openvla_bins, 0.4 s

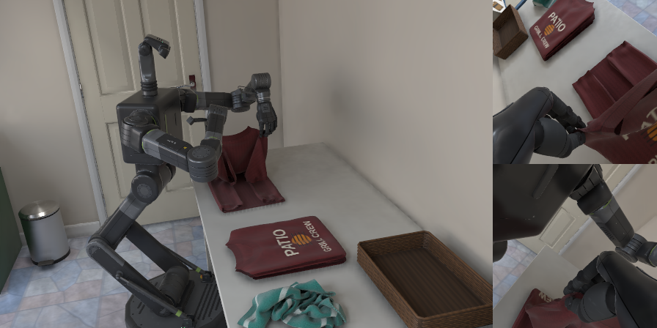R -149 -99 1930, -1 77 64, -23 -62 75, 0, tips 14 38 124, 23 51 126, 2 49 126, -12 47 121, -27 88 110. L 69 -131 1972, -1 77 64, -23 -62 75, 0, tips 15 -37 125, 23 -51 126, 4 -52 126, -12 -47 122, -27 -49 109. Base. Camera 1667, -7 -92 -38

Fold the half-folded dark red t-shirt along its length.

136 160 115 142 125 131 0 128 128 128 128 128 128 128 128 128 128 128 128 128 128 128 136 159 116 141 126 131 0 128 128 128 128 128 128 128 128 128 128 128 128 128 128 128 128 128 128
